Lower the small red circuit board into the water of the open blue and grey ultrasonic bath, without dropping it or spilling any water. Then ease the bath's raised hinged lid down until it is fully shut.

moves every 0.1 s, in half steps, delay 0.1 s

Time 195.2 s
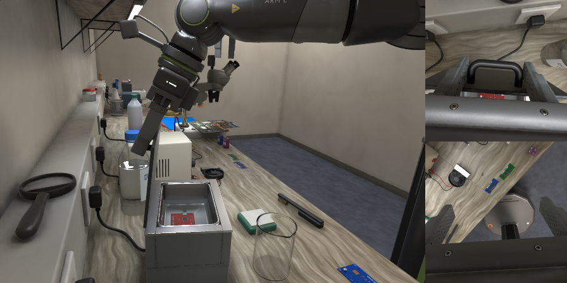C516 R511496494501600500542500591110e580468499 L472534353457590494486500599069e568478343

L503494499
hold
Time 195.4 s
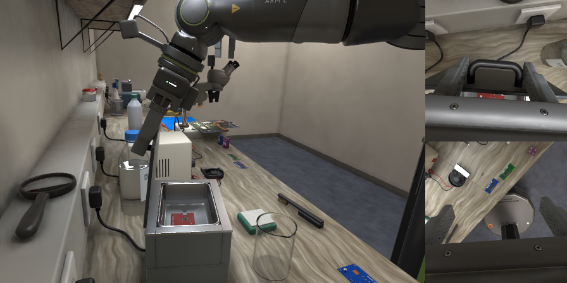C516 R511496494501600500542500591110e580468499 L472534353457590494486500599069e568478343

hold
L519494501500500507500
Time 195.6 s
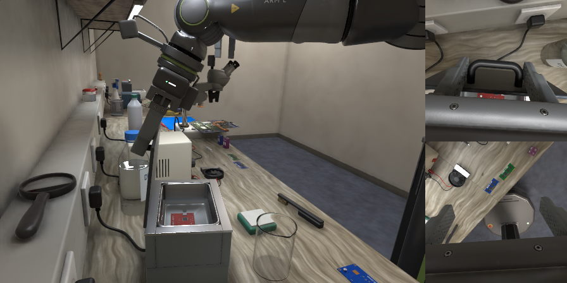C516 R511496494501600500542500591110e580468499 L472534353457590494486500599069e568478343

L535496505498500513500
L553502507498500518500
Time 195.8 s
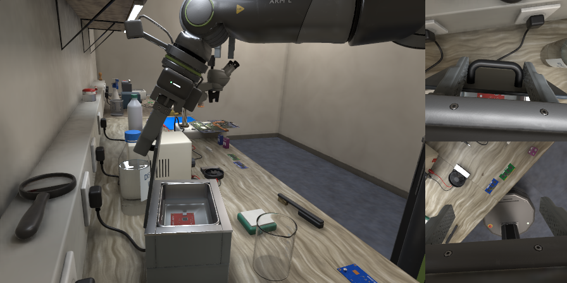C516 R511497494501600500542500591110e580468499 L474534354454588494486500599069e570478341

L562510508495500521500
L567522509496500524500
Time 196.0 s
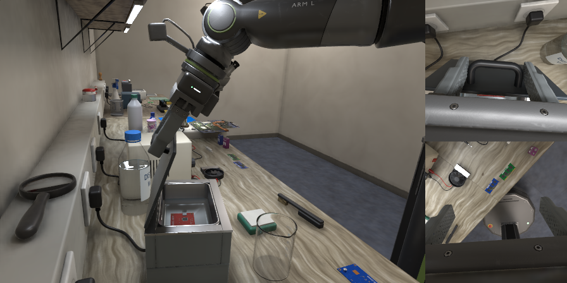C516 R511496493501600500542500591110e580468499 L480535354447585493486500599069e577478337

L565530510495500525500
L558538510496500524500
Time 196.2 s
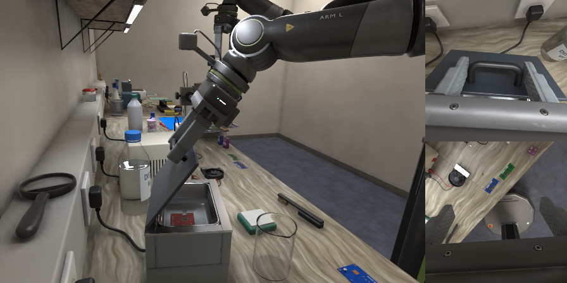C516 R511496494501600500542500591110e580468499 L487538355439579492486500599069e586479334

L550542508497500522500
L539542507498500521500
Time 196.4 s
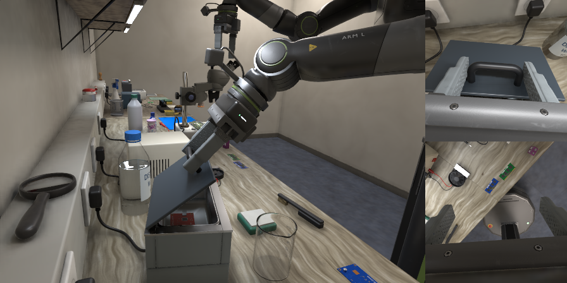C516 R511496493501600500542500591110e580468499 L492542356433573491486500599069e594483334

L530538506498500518500
L522532503498500513500
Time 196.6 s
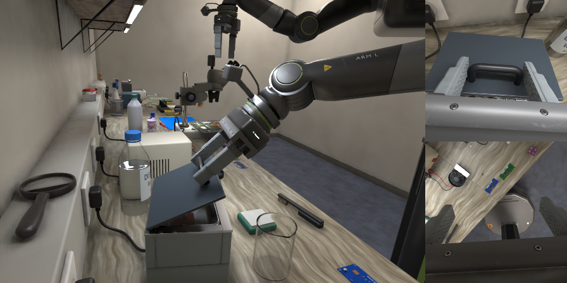C516 R511496494501600500542500591110e579468499 L495547356427568490487500599069e601487337

L518528502499498512500
L513524502499498509500
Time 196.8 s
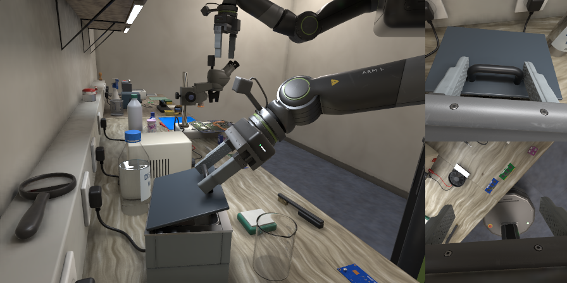C516 R511496494501600500542500591110e579468499 L497550357424564490487500599069e604490339

L511518502498498506500
L509514501499498504500
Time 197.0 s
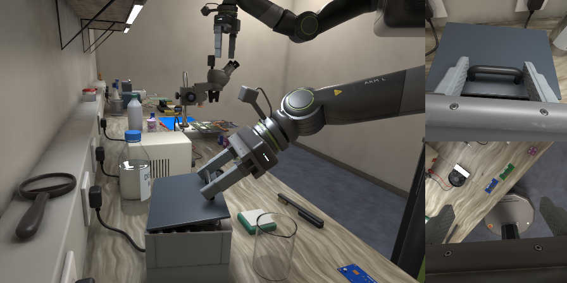C516 R511496494501600500542500591110e579468499 L498553357422561489487500599069e607493342

L508512503501500503500
L508510503501500503500
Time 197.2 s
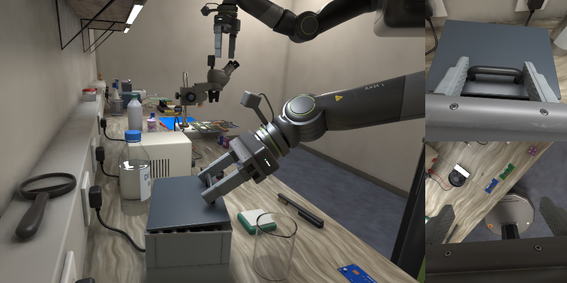C516 R511496494501600500542500591110e579468499 L498554357420560489487500599069e608494343

L506508502499500504500
L506504502
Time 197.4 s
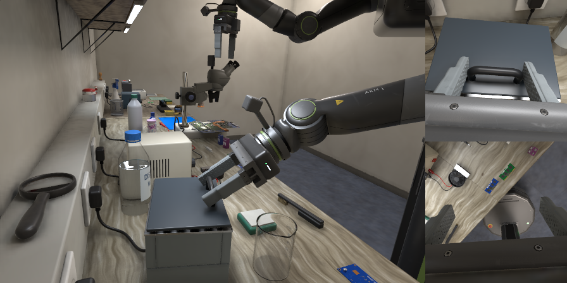C516 R511496494501600500542500591110e579468499 L498556357419558489487500599069e608495344

hold
hold
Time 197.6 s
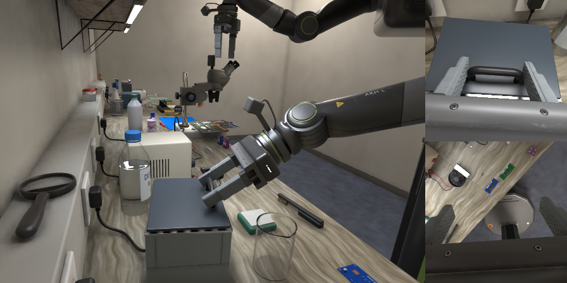C516 R511496494500600500542500591110e579468499 L498556357419557489487500599069e609496345

L506500502501498498516
hold
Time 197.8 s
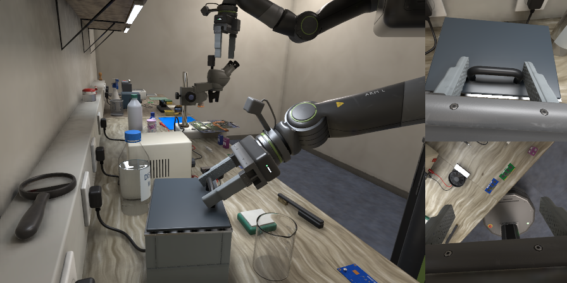C516 R511496493501600500542500591110e579468499 L498556357419557489487500599069e609495345

hold
hold
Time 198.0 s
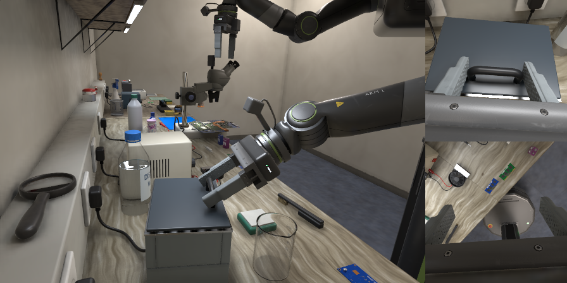C516 R511496493501600500542500591110e579468499 L498556357419558489487500599069e609495345

hold
hold
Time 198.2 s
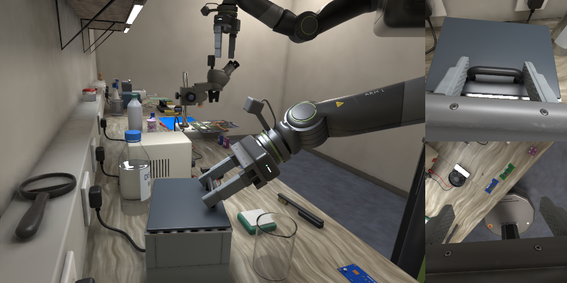C516 R511496493501600500542500591110e579468499 L498556357419558489487500599071e609495345

hold
L502500501500500500500
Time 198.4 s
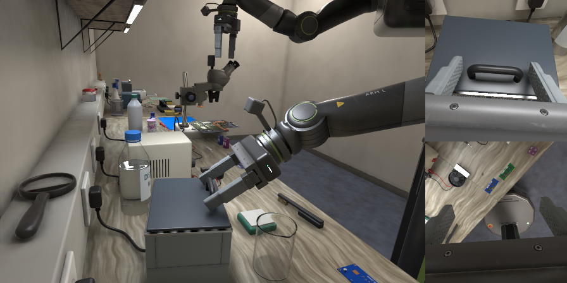C516 R511496494500600500542500591110e579468499 L499556357419558489486500599085e609496345

L506490502500500500526
L513474502
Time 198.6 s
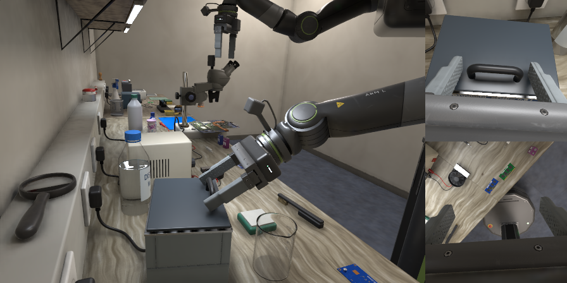C516 R511496494501600500542500591110e579468499 L499556357419558489486500599092e609496345

L525456502501500498500
L537440506501500496500
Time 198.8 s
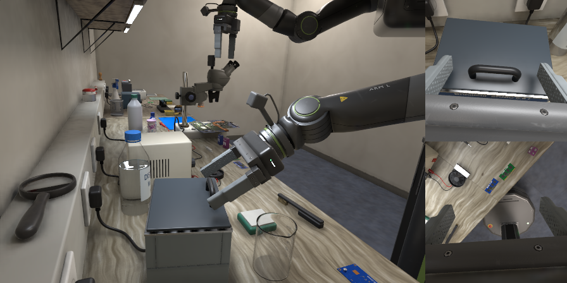C516 R511496494501600500542500591110e579468499 L501553357420558489486500599110e610494343

L544430506501500488500
L549428506502500482500
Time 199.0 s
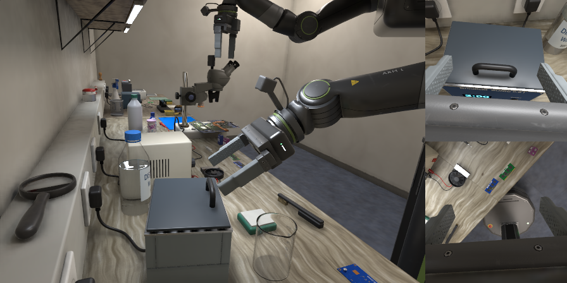C516 R511496494501600500542500591110e579468499 L505546358421561489486500599110e612490338

L543436508502500482500
L533452508503500485500
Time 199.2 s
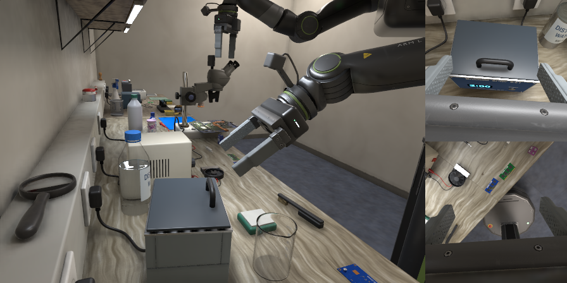C516 R511496493501600500542500591110e579468499 L510538358426566490486500599110e613482331

L521470505501500491500
hold
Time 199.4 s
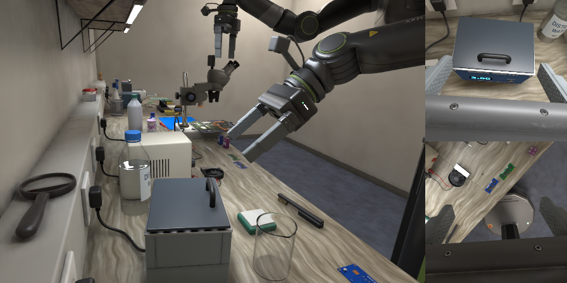C516 R511496493501600500542500591110e579468499 L513533359429570490486500599110e611474326

L504496501
hold
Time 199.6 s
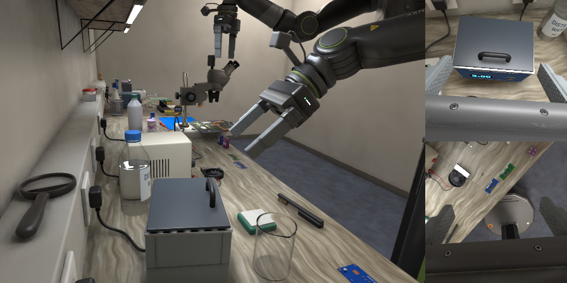C516 R511496494501600500542500591110e579468499 L514533359430570490486500599110e610472325

hold
hold
